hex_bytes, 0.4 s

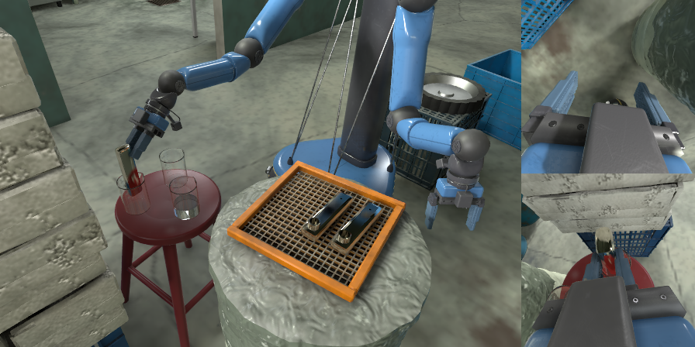R -356 605 845, -47 62 -63, -80 0 60, 24. L 493 712 679, 3 98 -17, -100 4 8, 94. Camera 1303, 0 63 78, 100 0 0

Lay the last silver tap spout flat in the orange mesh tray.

ACD6BD5498408686B7FF07FF800800800800800000
